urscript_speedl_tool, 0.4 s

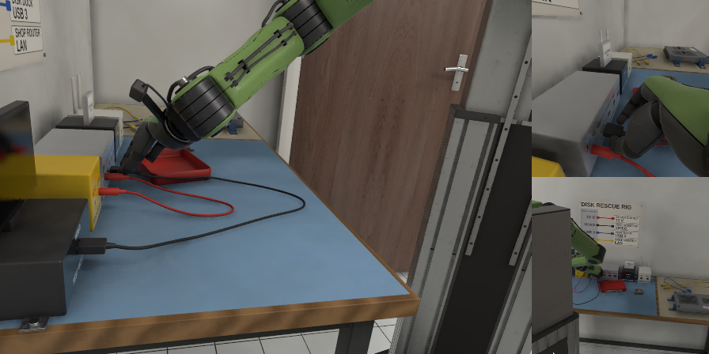R -224 226 644, -59 81 1, -19 -16 97, 11, tips 15 29 123, 15 65 125, 7 45 62, -10 43 56. Base. Camera 268, 3 33 95, 100 -10 0

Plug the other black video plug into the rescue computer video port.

speedl(in_tool([0.000, 0.000, 0.000, 0.00, 0.00, 0.00]), a=5)
rq_move(240)
set_thumb([0.001, 0.010, 0.003])
set_index([0.000, -0.011, 0.000])
set_middle([-0.002, -0.003, 0.029])
set_ring([0.000, -0.006, 0.025])
set_base([0.000, 0.000, 0.000])
